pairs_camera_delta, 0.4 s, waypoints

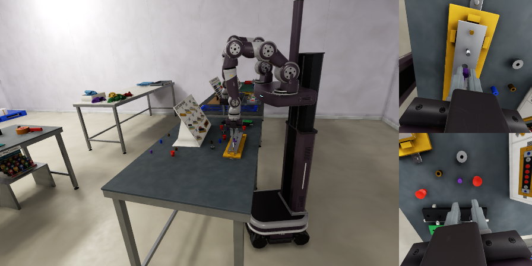R 206 -147 1558, 7 93 37, -95 -5 31, 25. L 210 29 1238, 6 93 36, -95 -6 31, 13. Base. Camera 569, -7 -93 -36

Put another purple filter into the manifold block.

R: position x=+0 y=+0 z=+0 | L: position x=+3 y=+8 z=+3 rotation rx=+0.0 ry=+0.0 rz=-0.1 grip=-13 | base forward=+0 left=+0 turn_left=+0.0
